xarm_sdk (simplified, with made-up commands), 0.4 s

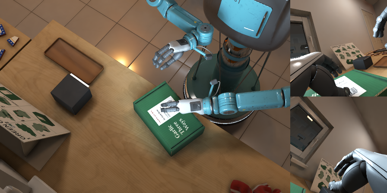R 483 -139 177, 83 -22 -51, 44 -32 84, 26, tips 15 26 125, 21 68 125, 4 68 125. L 573 -31 105, 18 -69 -70, -75 36 -56, 40, tips 16 -21 124, 21 -76 125, 4 -76 125. Base. Camera 1050 247 1382, -32 -27 -91, -60 80 -2
right.set_servo_cartesian([483.4, -138.8, 176.8, 121.3, -9.8, 69.5])
right.set_gripper_position(234)
right.move_thumb(15.0, 26.4, 124.9)
right.move_index(21.2, 67.9, 125.4)
right.move_middle(3.9, 67.8, 125.3)
left.set_servo_cartesian([572.9, -30.5, 105.4, -141.3, -27.1, -135.5])
left.set_gripper_position(355)
left.move_thumb(16.1, -20.7, 123.9)
left.move_index(21.0, -75.9, 125.5)
left.move_middle(4.1, -75.8, 125.3)
base.move(0.0, 0.0, 0.0)

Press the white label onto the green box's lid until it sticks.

right.set_servo_cartesian([483.7, -138.7, 176.8, 121.3, -9.7, 69.5])
right.set_gripper_position(496)
right.move_thumb(14.9, 10.9, 124.9)
right.move_index(21.2, 82.3, 125.5)
right.move_middle(3.9, 82.4, 125.3)
left.set_servo_cartesian([585.3, 2.4, 145.3, -141.4, -27.0, -135.4])
left.set_gripper_position(605)
left.move_thumb(14.0, -4.6, 124.1)
left.move_index(21.0, -86.1, 125.5)
left.move_middle(4.1, -86.7, 125.2)
base.move(-0.1, 0.0, 0.0)
